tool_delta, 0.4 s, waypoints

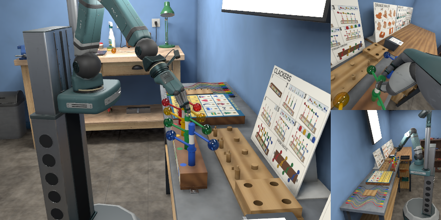R 60 341 1021, 42 90 11, 24 1 -97, 7, tips 17 30 124, 16 59 125, 6 45 63. Base. Camera 541, -1 32 95, 100 2 0

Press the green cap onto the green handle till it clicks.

R495501509500500500493t501511497i502489496m500500500 B500500500
